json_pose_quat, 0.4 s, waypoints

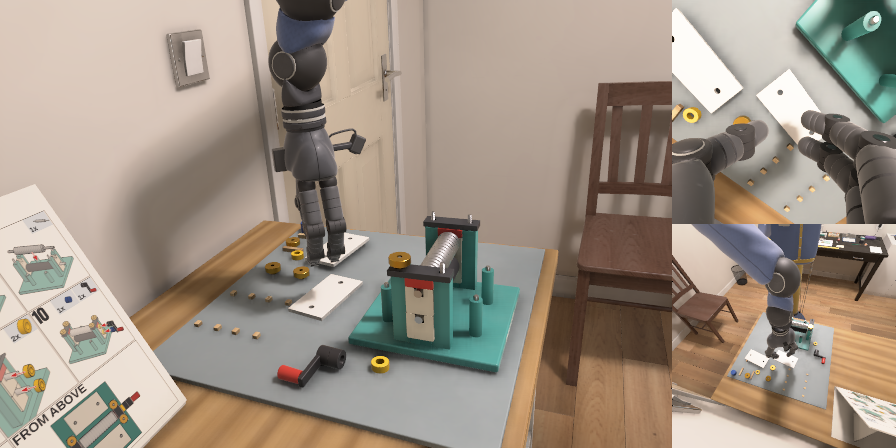R 859 -128 90, -1 1 -100, -31 95 1, 32, tips 0 -28 177, 15 27 178, -15 26 178. Camera 778 612 429, 7 -92 -38, -100 -4 -8
{"arm": {"position": [0.859, -0.128, 0.090], "rotation": [0.003, 0.158, -0.987, -0.005], "gripper": 0.032, "thumb": [0.000, -0.028, 0.177], "index": [0.015, 0.027, 0.178], "middle": [-0.015, 0.026, 0.178]}}

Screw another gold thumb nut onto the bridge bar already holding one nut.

{"arm": {"position": [0.898, -0.180, 0.056], "rotation": [-0.001, 0.391, -0.921, -0.003], "thumb": [0.000, -0.027, 0.176]}}
